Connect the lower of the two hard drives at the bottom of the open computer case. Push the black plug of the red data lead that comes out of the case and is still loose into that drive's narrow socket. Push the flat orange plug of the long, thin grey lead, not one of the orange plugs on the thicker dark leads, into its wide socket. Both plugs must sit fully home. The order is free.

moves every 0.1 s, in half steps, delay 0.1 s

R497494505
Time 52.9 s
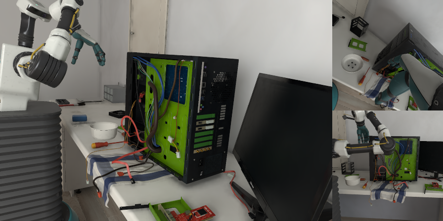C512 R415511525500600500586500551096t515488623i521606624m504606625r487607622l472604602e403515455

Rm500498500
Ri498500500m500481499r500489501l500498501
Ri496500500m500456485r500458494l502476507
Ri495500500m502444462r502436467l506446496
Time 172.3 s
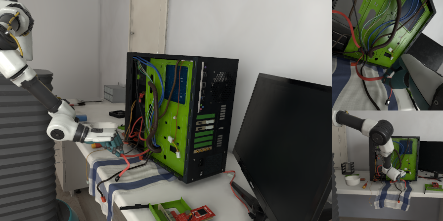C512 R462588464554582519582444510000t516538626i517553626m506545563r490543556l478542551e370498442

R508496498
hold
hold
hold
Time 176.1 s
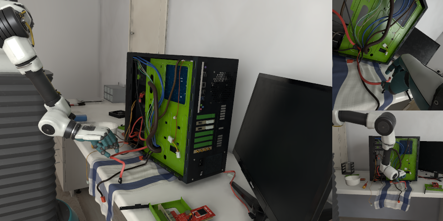C512 R455586459553584513585447496010t515529624i516565625m507543574r490540566l478539559e380485443

R497490493506512495500
hold
hold
hold
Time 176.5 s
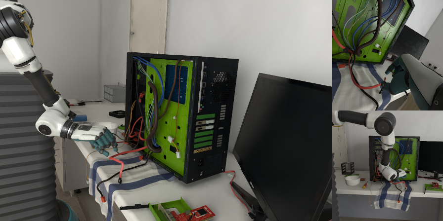C512 R455584457558581513581444485011t515528624i516565625m507543574r490540566l478539559e379486443

hold
hold
hold
hold
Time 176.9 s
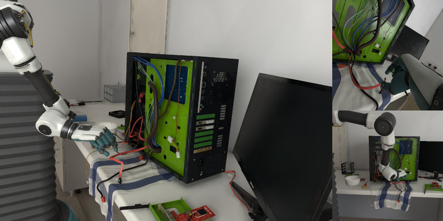C512 R455584458558581513581444485011t515528624i516565625m507543574r490540566l478539559e379486443

R503496507502498501500
R506496512502496501500
R509496518503492502500
R512496525505488503500
R517498531507486505500
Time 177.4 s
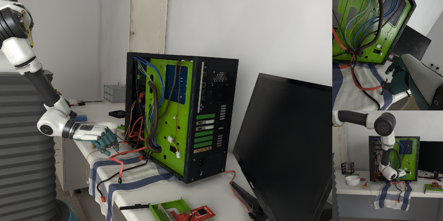C512 R456585459557581515582445487011t515528624i516565625m507543574r490540566l478539559e379486443

R521496536507482505500
R522496542507480505500
R521496546505476506500
R523500548504476508500
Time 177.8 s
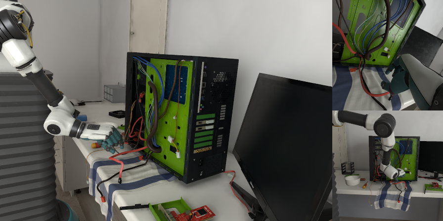C512 R459585466552582525585448494011t515528624i516565625m507543574r490540566l478539559e377488443

R523500548502474511500
R521502546501474513500
R519502542497474515500
R518506537493476517500
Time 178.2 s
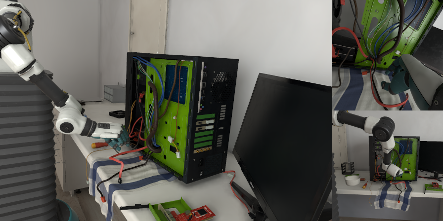C512 R463586475541584535588454508011t515528624i516565625m507543574r490540566l478539559e375493443

R517508531489478516500
R517510524485482519500
R516512516481486521500
R517510507478490521500
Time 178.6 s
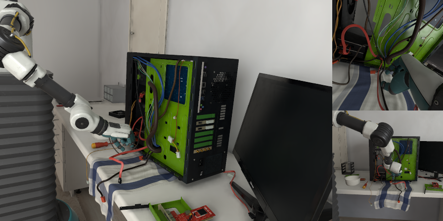C512 R467589481525591534591466524011t515528624i516565625m507543574r490540566l478539559e374501445

R516512501474494523500
R518510491470498523500
R518508481468504522500
R519504472466510521500
